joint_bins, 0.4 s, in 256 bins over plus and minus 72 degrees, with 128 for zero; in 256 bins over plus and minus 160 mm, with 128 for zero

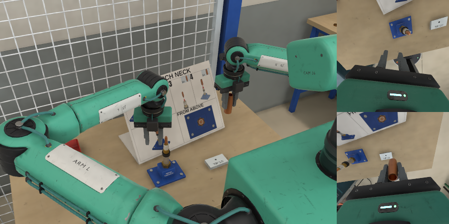R joints 81 38 -75 100 -96 100 -120, 595 -179 244, -1 -1 -100, 0 -100 1, 26. L joints 96 37 -98 108 -87 84 -135, 547 133 230, 1 -1 -100, -43 -90 0, 30. Torso joints 729. Base. Camera -156 415 938, 71 -34 -62, -43 -90 0

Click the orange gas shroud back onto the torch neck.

130 108 126 121 127 129 141 2 131 152 126 147 127 128 123 69 127 128 128 128
